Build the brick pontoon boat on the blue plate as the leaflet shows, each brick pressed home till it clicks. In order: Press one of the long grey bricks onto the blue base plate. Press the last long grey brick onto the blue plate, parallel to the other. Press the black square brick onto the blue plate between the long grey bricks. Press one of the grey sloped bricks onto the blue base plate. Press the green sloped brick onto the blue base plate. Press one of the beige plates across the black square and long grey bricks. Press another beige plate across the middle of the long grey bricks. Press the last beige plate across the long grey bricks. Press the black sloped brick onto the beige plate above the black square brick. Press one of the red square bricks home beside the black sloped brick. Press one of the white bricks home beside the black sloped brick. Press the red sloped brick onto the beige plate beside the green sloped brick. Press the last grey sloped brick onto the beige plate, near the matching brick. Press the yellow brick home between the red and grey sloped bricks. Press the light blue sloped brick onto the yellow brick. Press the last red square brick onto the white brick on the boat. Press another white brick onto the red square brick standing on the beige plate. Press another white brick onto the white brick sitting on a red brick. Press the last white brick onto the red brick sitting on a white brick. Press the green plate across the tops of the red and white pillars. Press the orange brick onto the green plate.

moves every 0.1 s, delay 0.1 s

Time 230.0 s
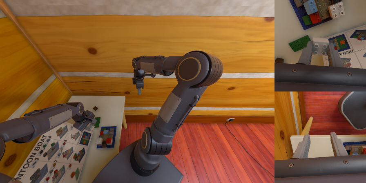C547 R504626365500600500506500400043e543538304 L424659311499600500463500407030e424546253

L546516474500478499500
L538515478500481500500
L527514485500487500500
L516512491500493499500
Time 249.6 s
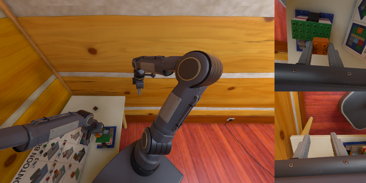C547 R504626366500600500506500400043e543538304 L436664301500600500400500495030e416548252

L512510489
L505508495
L501503498
hold
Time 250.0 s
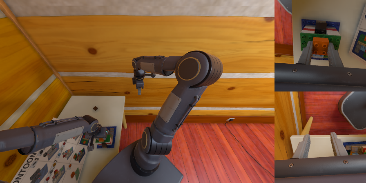C547 R504626366500600500506500400043e543538304 L441667297500600500400500497030e419547253

hold
L500502499
L500504499500500499500
L500505498
L500505499
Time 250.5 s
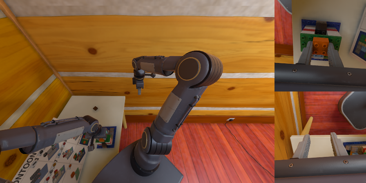C547 R504626366500600500506500400043e543538304 L441668297500600500400500497030e419548254

L500504499
L500504499
L500506499
L500508499
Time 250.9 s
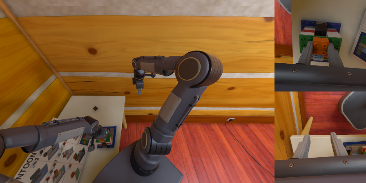C547 R504626366500600500506500400043e543538304 L441670297500600499400500497030e419549255

L500510499
L500510499
hold
hold
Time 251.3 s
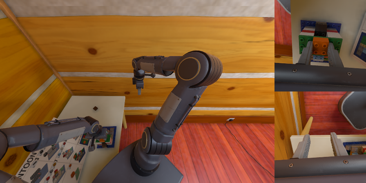C547 R504626366500600500506500400043e542538305 L441671297500600499400500497030e419549257

L500506499
L500502499
L500501499
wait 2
L500500499500500500513
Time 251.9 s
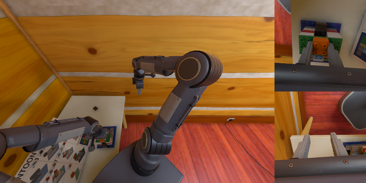C547 R504626366500600500506500400043e543538304 L441671297500600499400500497030e419549256

hold
L500499499
hold
hold
hold
